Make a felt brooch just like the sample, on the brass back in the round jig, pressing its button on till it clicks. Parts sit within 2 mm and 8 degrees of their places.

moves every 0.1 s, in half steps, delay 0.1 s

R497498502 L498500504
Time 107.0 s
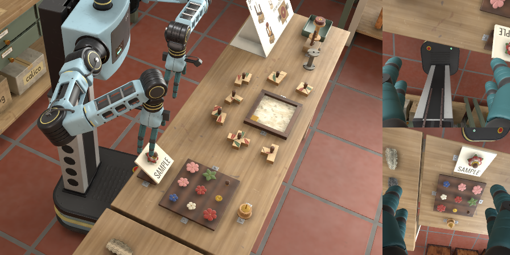C548 R493794508500600500525500597112t519434631i519566631m481566631r481434631e425771494 L510807586500600500475500403112t519566631i519434631m481434631r481566631e529759660

B501500496
B503499487
L498498501 B507498474
B511496461
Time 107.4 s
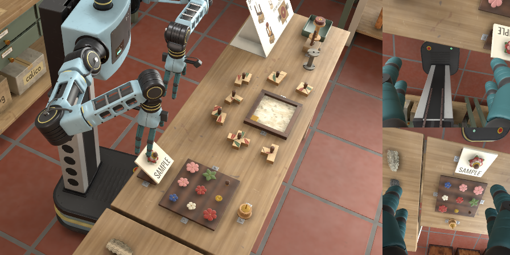C548 R489793506500600500528500596112t519434631i519566631m481566631r481434631e421771494 L510807583500600500472500404112t519566631i519434631m481434631r481566631e531759656

B514495450
B516494440
B518493431
B520492425
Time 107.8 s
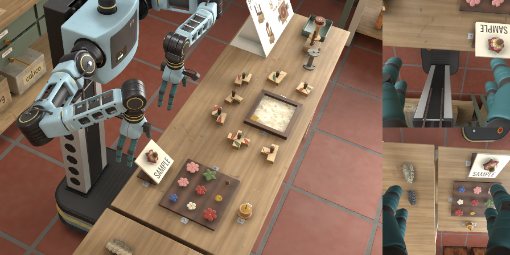C548 R475794493500600500544500590112t519434631i519566631m481566631r481434631e405771493 L507807566500600500456500410112t519566631i519434631m481434631r481566631e541759635

B521492421
B521492420
B521492421
B520492425
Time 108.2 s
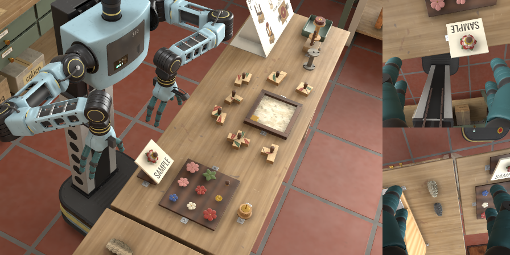C548 R451794481500600500563500577112t519434631i519566631m481566631r481434631e383770497 L500807544500600500437500423112t519566631i519434631m481434631r481566631e548759604

B519493430
B517494438
B514495448
B510496460
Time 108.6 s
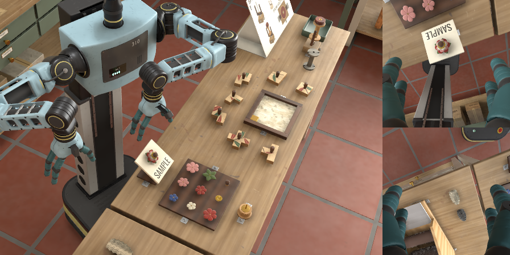C548 R431794475500600500576500565112t519434631i519566631m481566631r481434631e367770503 L490807529500600500424500436112t519566631i519434631m481434631r481566631e548759578

B507497472
B504499485
hold
hold
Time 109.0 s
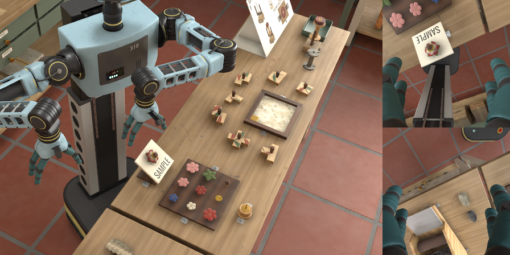C548 R424794474500600500580500560112t519434631i519566631m481566631r481434631e362770506 L486806525500600500420500440112t519566631i519434631m481434631r481566631e547759571

hold
R500500503
hold
hold
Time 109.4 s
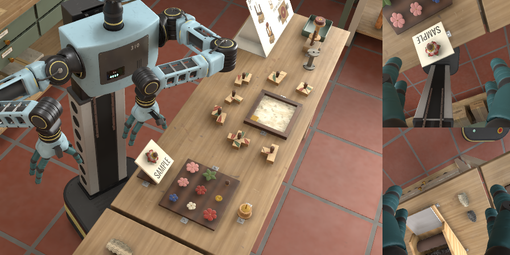C548 R425794474500600500580500560112t519434631i519566631m481566631r481434631e363770506 L487807525500600500420500440112t519566631i519434631m481434631r481566631e547759571

hold
hold
L516506505499498498500t500493500i500507500m500507500r500493500
L534516505496496495500t500488500i500512500m500512500r500488500
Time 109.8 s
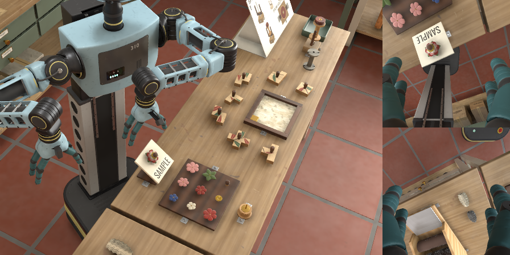C548 R425794475500600500580500560112t519434631i519566631m481566631r481434631e363771506 L487807525500600500420500440112t519565631i519435631m481435631r481565631e547759571

L559530506492494493500t500488500i500512500m500512500r500488500
L580542507490490490500t500489500i500511500m500511500r500489500
L602552509486486485500t500489500i500511500m500511500r500489500
L614558512484484482500t500489500i500511500m500511500r500489500
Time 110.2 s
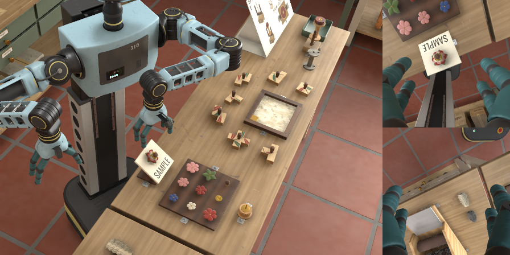C548 R425794474500600500580500560112t519434631i519566631m481566631r481434631e363771506 L498813525505600496423501436084t519549631i519449631m481449631r481551631e554761577

L621560512480482480500t500491500i500511500m500511500r500489500
L621562512480482480500t500495500i500508500m500508500r500492500
L623562510479480478500i500503500m500503500r500497500
L624562512480480477500t500493499i500510499m500510499r500490499
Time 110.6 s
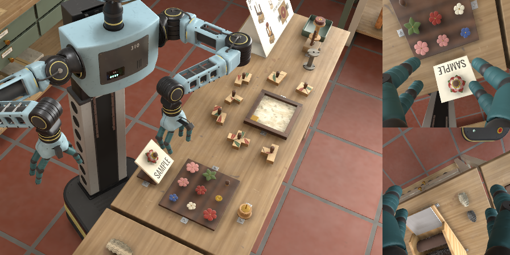C548 R425794474500600500580500560112t519434631i519566631m481566631r481434631e363770506 L517822526516598486430501428066t519541631i519459631m481459631r481541631e563764587

L624562512480480477500t500484498i500522497m500522497r500478497
L621564512482480479500t500501500i500499500m500499500r500501500
L616560511483482480500i500493500m500493500r500507500
L606556511485486484500
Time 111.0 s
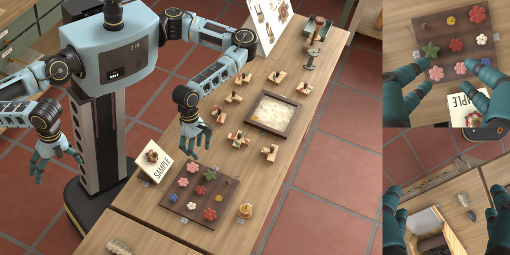C548 R425794474500600500580500560112t519434631i519566631m481566631r481434631e363770506 L537832527529593479439501421055t519537631i519466631m481466631r481534631e569768597

L586544511488488487500
L563534508490492490500t500501500
L538520504
L520510503
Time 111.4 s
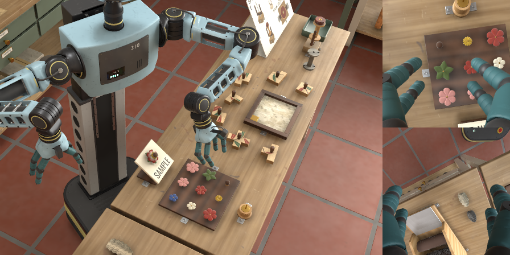C548 R425794475500600500580500560112t519434631i519566631m481566631r481434631e362770506 L549839528535590475443500418064t519540631i519460631m481460631r481540631e571771603

hold
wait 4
L501498504
hold
hold
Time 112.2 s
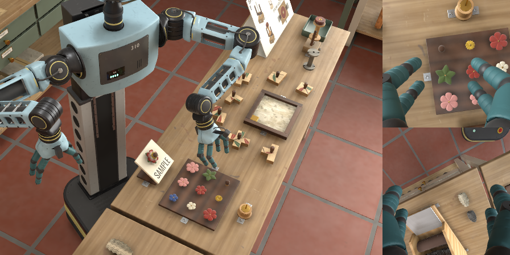C548 R425794474500600500580500560112t519434631i519566631m481566631r481434631e363770506 L550839528536590475443500418064t519540631i519460631m481460631r481540631e571771604

hold
L501516504
L502538503500502500500
L502572503500506500500e497526492
L504596502500510500500e494536489
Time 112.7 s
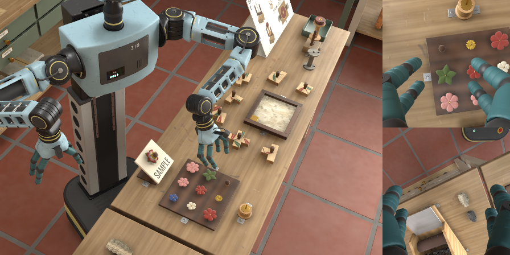C548 R425794474500600500580500560112t519434631i519566631m481566631r481434631e363770506 L550842528536590475443500418064t519540631i519460631m481460631r481540631e571773603

L501612502500510500500
L501614502500510500500
L500596503
L500572503
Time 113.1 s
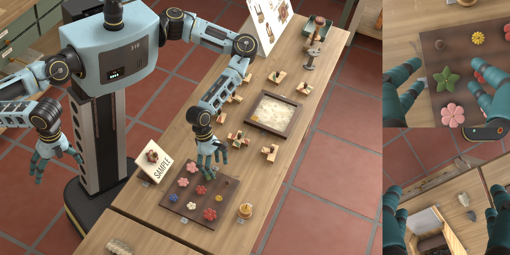C548 R425794474500600500580500560112t519434631i519566631m481566631r481434631e362770506 L550859528535590474439500421064t519540631i519460631m481460631r481540631e570780601

L500542503
hold
hold
hold
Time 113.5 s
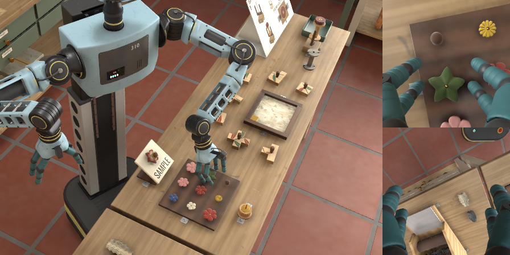C548 R425794474500600500580500560112t519434631i519566631m481566631r481434631e362770506 L550866528534590473438500422064t519540631i519460631m481460631r481540631e569783600

hold
Lm500509500r500491500
Lm500508501r500492501
Lm500505502r500495502
Lm500505502r500495502
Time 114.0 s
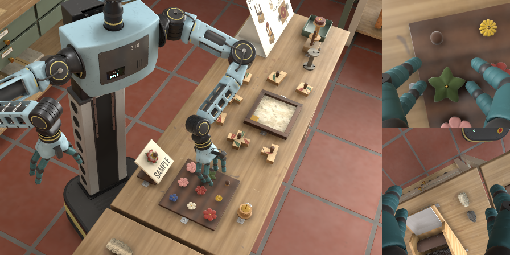C548 R425794474500600500580500560112t519434631i519566631m481566631r481434631e362770506 L550866528534590473438500422064t519540631i519460631m481466631r481534631e569783600

Lm500506501r500494501
Lm500507501r500493501
Lm500508501r500492501
hold
Lm500509500r500491500
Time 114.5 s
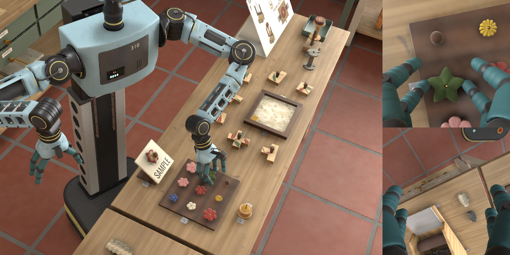C548 R425794475500600500580500560112t519434631i519566631m481566631r481434631e362770506 L550866528534590473438500422064t519540631i519460631m481468634r481531634e569783600

Lm500509499r500491499
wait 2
L501486502
L503468500
L511440492
L520424477
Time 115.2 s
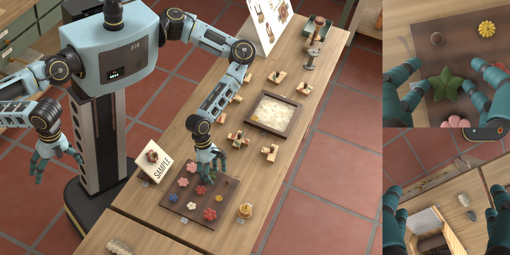C548 R425794474500600500580500560112t519434631i519566631m481566631r481434631e362770506 L551864528534590473438500422064t519540631i519460631m481469634r481531634e570781601

L543428450500498500500
L564448425500496500500e489474466
L579470406500494500500
L589484396499492498500
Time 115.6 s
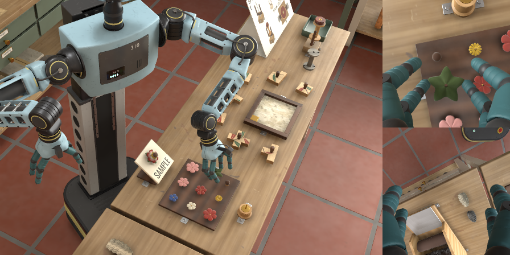C548 R425793475500600500580500560112t519434631i519566631m481566631r481434631e363770506 L557854519534590474439500421064t519540631i519460631m481469634r481531634e569776597

L592492393499492498500
L591496394497492500500
L584498402
L576502411
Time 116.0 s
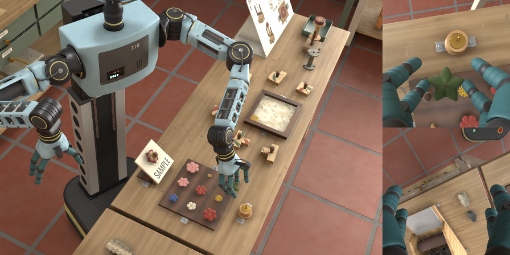C548 R425794474500600500580500560112t519434631i519566631m481566631r481434631e362770506 L572853502535590476442501418064t519540631i519460631m481469634r481531634e562779586

L556512435
L539518458
L520518480
hold
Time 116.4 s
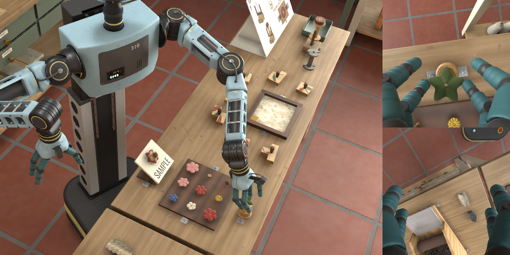C548 R425794474500600500580500560112t519434631i519566631m481566631r481434631e362770506 L580854491535590476443500418064t519540631i519460631m481469634r481531634e555782578

hold
L500502503499500498500
L500500503
hold
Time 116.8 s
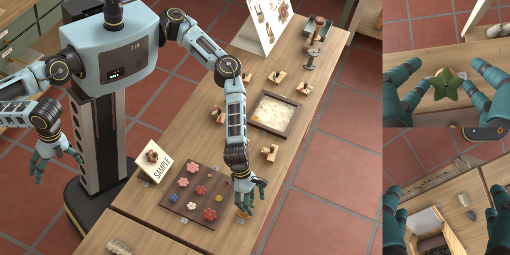C548 R425793474500600500580500560112t519434631i519566631m481566631r481434631e362770506 L581855491536590475443500418064t519540631i519460631m481469634r481531634e554783578

hold
L498500504
L496504505
L496506505
L499510506
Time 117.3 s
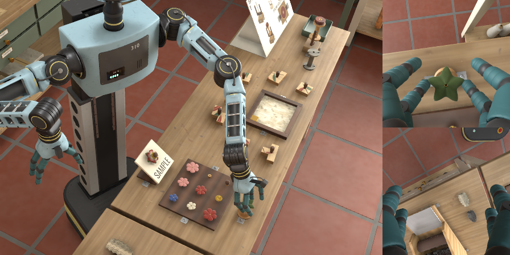C548 R425794474500600500580500560112t519434631i519566631m481566631r481434631e362770506 L581856491536590475443500418064t519540631i519460631m481469634r481531634e554783578

L500516503
L501522504
L500524503
L501524504
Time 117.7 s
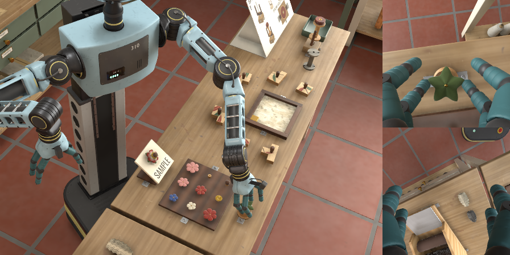C548 R425794474500600500580500560112t519434631i519566631m481566631r481434631e362770506 L581859491536590475443500418064t519540631i519460631m481469634r481531634e554785577

L501520504
L500516503
hold
hold
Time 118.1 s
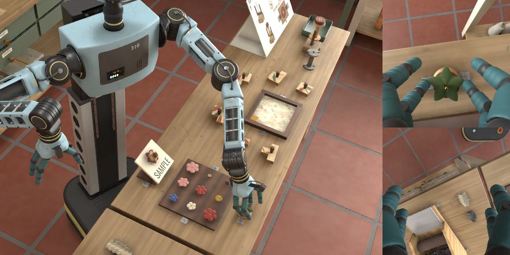C548 R425794474500600500580500560112t519434631i519566631m481566631r481434631e362770506 L581862491536590475443500418064t519540631i519460631m481469634r481531634e552786577

hold
hold
Lm500491500r500508500
Lm500487500r500513500
Lm500487500r500513500
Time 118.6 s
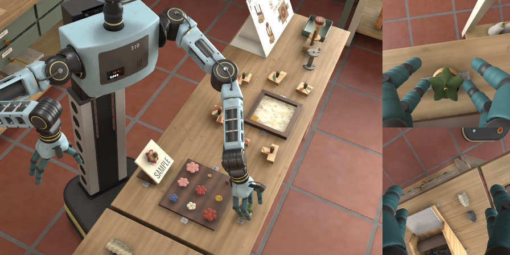C548 R425794474500600500580500560112t519434631i519566631m481566631r481434631e362770506 L581862491536590475443500418064t519540631i519460631m481463635r481536634e552787576

Lm500492498r500508498
Lm500498498r500502498
Lm500499498r500501498
Lm500501499r500499499
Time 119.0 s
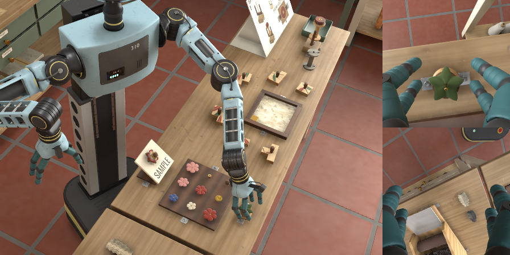C548 R425794474500600500580500560112t519434631i519566631m481566631r481434631e362770506 L581862491536590475443500418064t519540631i519460631m481458632r481542632e552787576

Lm500502499r500498499
Lm500503499r500497499
Lm500503499
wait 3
L499480506
L495460504
L477440500
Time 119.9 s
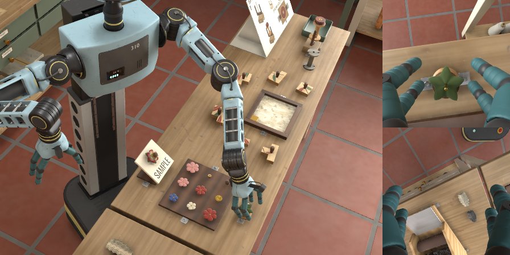C548 R425794474500600500580500560112t519434631i519566631m481566631r481434631e362770506 L581861491536590475443500418064t519540631i519460631m481460631r481540632e553785577

L452432493
L415446486
L386468481
L368496477
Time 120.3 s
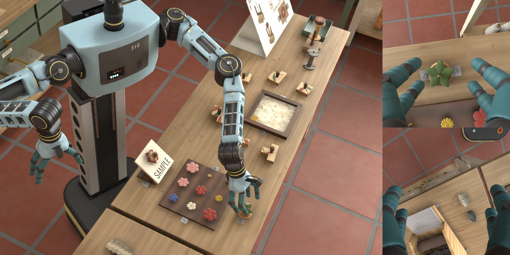C548 R425793475500600500580500560112t519434631i519566631m481566631r481434631e362770506 L573852489536590475443500418064t519540631i519460631m481460631r481540632e554780576

L368522477
L391552482
L423574488
L456576495
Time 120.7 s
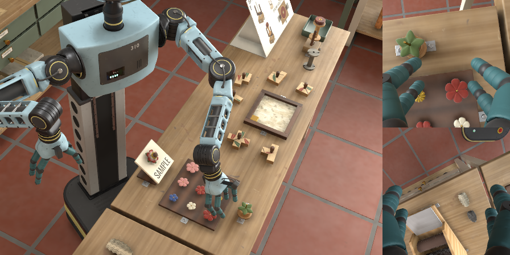C548 R424794474500600500580500560112t519434631i519566631m481566631r481434631e363770506 L553856485536590475443500418064t519540631i519460631m481460631r481540632e546784571

L480564500
L492540503
L498520504
hold
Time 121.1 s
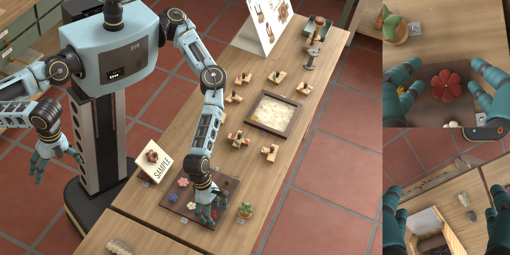C548 R425794474500600500580500560112t519434631i519566631m481566631r481434631e363770506 L549866485536590475443500418064t519540631i519460631m481460631r481540632e542788569

hold
hold
Lm500509500r500493500
Lm500509501r500490500
Lm500506501r500493501
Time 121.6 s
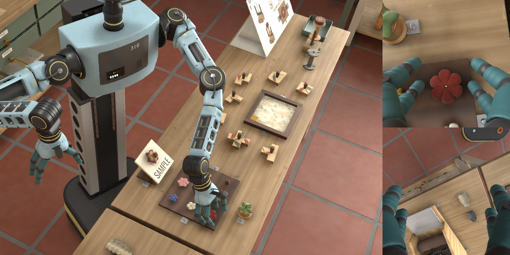C548 R425794474500600500580500560112t519434631i519566631m481566631r481434631e362770506 L549866485536590475443500418064t519540631i519460631m481463632r481538632e542789569

Lm500506501r500494501
Lm500507501r500494501
Lm500507501r500493501
Lm500507501r500493501
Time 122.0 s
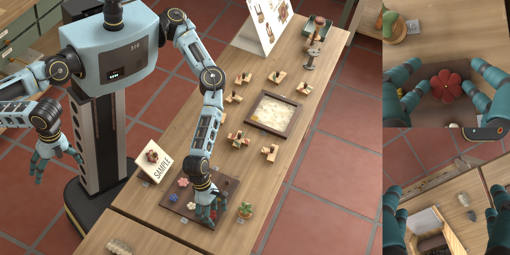C548 R425794474500600500580500560112t519434631i519566631m481566631r481434631e362770506 L549866485536590475443500418064t519540631i519460631m481471633r481530633e542789569

Lm500508500r500493500
Lm500509499r500491500
Lm500509499
hold
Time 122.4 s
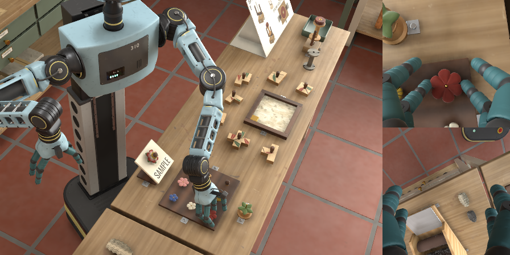C548 R425794474500600500580500560112t519434631i519566631m481566631r481434631e363770506 L549866485536590475443500418064t519540631i519460631m481472634r481529634e542788569

hold
L501486502
L502470503
L511446504
L526428508
